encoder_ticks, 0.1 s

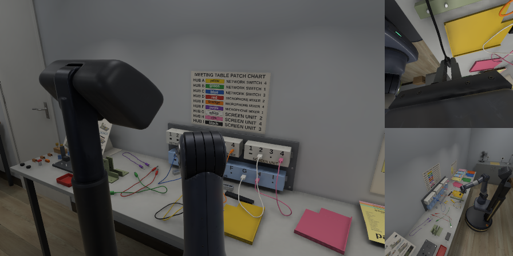R joints -35 19 88 -26 91 127, 397 113 125, 2 -52 -85, 100 3 0, 12. Torso joints 337. Base. Camera -265 -133 640, 85 44 -29, 46 -89 -1
1654,2267,3052,1750,3080,3490,12,337,0,0,2048

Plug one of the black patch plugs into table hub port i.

1696,2193,3080,1700,3048,3337,0,337,0,0,2048
